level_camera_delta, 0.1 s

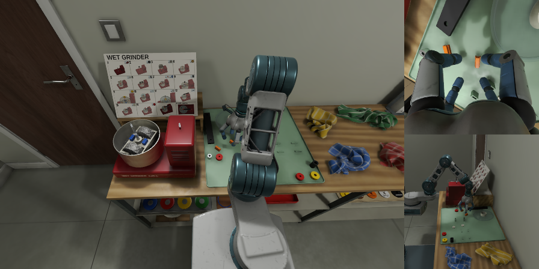R 161 706 533, -10 99 -10, 99 10 -4, 64, tips 0 -41 158, 41 0 157, 0 41 157, -41 0 158. Base. Camera 775, 0 79 62, 100 0 0

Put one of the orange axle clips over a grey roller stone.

R498502498500500500499t500499500i500500500m500500500r500500500
